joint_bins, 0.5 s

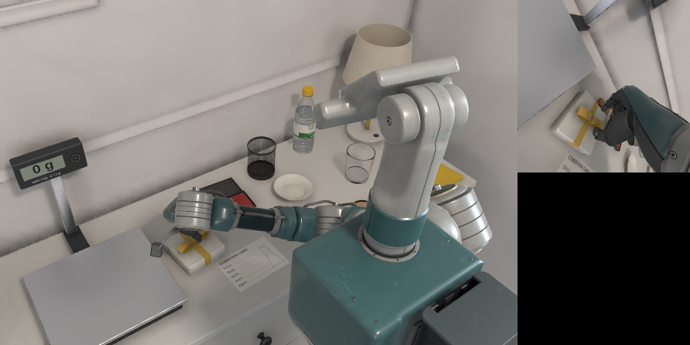R joints 45 4 -60 97 -1 -104 37, 538 66 76, 7 -38 -92, 98 19 0, 22, tips 15 21 125, 16 72 125, 6 44 74, -10 40 66, -22 39 60. Torso joints 748. Camera -225 409 965, 62 -44 -65, -56 -83 2

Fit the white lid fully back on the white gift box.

121 131 125 122 124 140 132 57 128 128 128 128 128 128 128 128 128 128 128 128 128 128 128 128
